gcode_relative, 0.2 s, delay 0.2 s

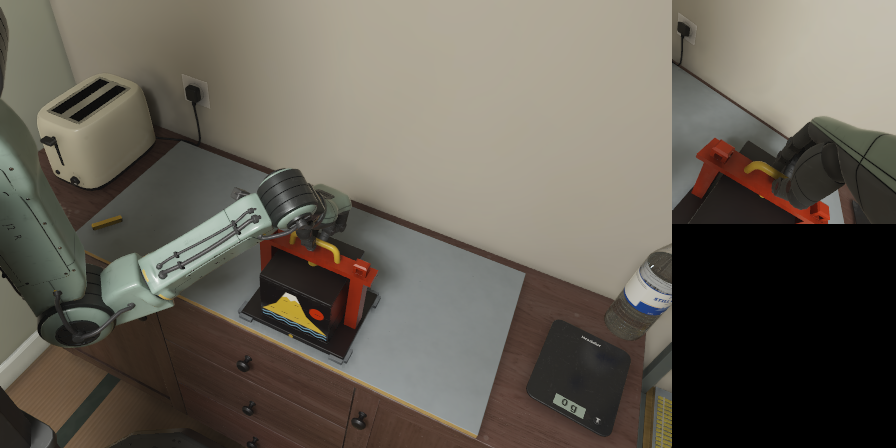R 448 -224 1038, 5 1 -100, 100 -7 5, 7, tips 19 42 149, 31 67 150, 8 69 149, -14 52 68. Base. Camera -177 -501 1798, 64 25 -72, 42 -90 7

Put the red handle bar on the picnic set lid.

G91 G1 X0.0 Y0.0 Z0.0 A0.0 B0.0 C0.0 S12.0
M100 (thumb) -0.3 -2.1 0.1
M100 (index) 0.1 1.0 0.1
M100 (middle) 0.0 2.0 0.2
